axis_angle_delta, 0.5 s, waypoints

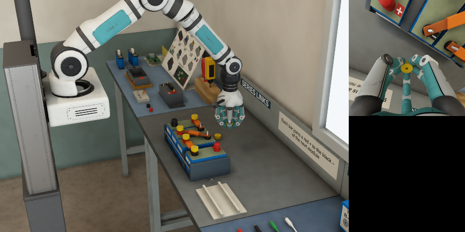R 649 -9 988, 0 0 -100, 41 91 0, 21, tips 0 -19 146, 17 -5 146, 11 15 146, -11 14 147, -18 -7 146. Base. Camera -42 -1555 1858, 26 86 -44, 95 -30 -3

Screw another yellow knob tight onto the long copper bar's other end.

position: -7.5 0.5 1.6; rotation: 0.00 0.01 1.00 59.3; gripper: 0.6; thumb: 0.0 1.2 -0.6; index: -1.8 0.4 -1.1; middle: -1.1 -1.4 -1.0; ring: 1.2 -1.5 -1.1; little: 1.6 0.8 -1.0
